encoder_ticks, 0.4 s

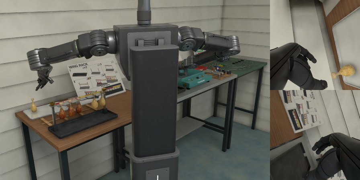R joints 38 79 -68 106 9 -1 34, 521 -328 1061, 57 -3 -82, 56 74 37, 50, tips 12 8 105, 20 71 105, 5 70 105, -8 34 55, -18 33 50. L joints 46 71 -65 76 43 -31 -6, 559 565 1032, 15 61 -78, -93 35 9, 30, tips 13 -10 105, 13 -68 106, 5 -36 62, -8 -34 55, -18 -33 50. Torso joints 908. Base. Camera -1109 313 1534, 92 -21 -32, -23 -97 -2
2484,2948,1272,3257,2152,2033,2439,50,12,8,105,20,71,105,5,70,105,-8,34,55,-18,33,50,2575,2854,1304,2916,2537,1691,1985,30,13,-10,105,13,-68,106,5,-36,62,-8,-34,55,-18,-33,50,908,0,0,2048

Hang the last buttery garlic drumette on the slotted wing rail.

2481,2949,1275,3258,2151,2034,2439,50,12,8,105,20,71,105,5,70,105,-8,34,55,-18,33,50,2556,2758,1308,2719,2491,1809,2030,30,13,-10,105,13,-68,105,5,-36,62,-8,-34,55,-18,-33,50,908,0,0,2048
